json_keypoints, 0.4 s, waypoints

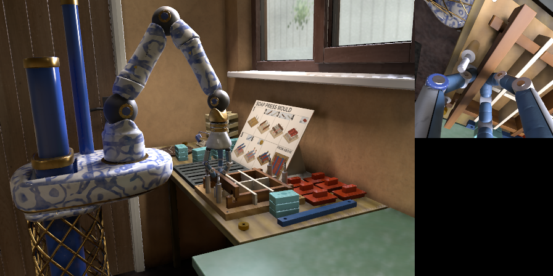R 360 -116 79, -4 -3 -100, 100 2 -4, 8, tips 0 -18 146, 6 7 144, -5 7 144. Base. Camera -78 -1224 468, 33 92 -21, 94 -35 -4
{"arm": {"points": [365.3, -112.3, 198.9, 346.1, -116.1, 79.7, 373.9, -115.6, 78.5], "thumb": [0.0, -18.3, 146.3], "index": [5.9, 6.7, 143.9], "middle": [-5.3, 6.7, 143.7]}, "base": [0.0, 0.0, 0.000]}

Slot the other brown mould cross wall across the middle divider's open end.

{"arm": {"points": [365.9, -110.7, 175.8, 350.2, -114.9, 56.5, 370.2, -114.5, 55.5], "thumb": [0.0, 2.6, 135.2], "index": [-9.7, -6.0, 130.9], "middle": [11.1, -6.0, 130.8]}, "base": [-0.1, 0.2, 0.000]}
